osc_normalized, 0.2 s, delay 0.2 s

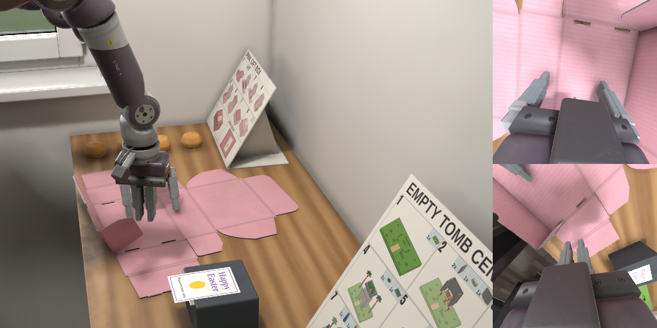R 416 -147 961, 1 1 -100, 89 -46 0, 13. L 465 12 869, 0 -43 -90, -100 0 0, 94. Base. Camera 173 -1297 1673, 32 83 -46, 93 -36 1

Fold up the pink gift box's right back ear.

[0.204, 0.026, -0.067, 0.029, 0.009, -0.465, -0.42, 0.001, -0.002, 0.000, 0.000, 0.000, 0.000, -1.00, 0.000, 0.000, 0.000]
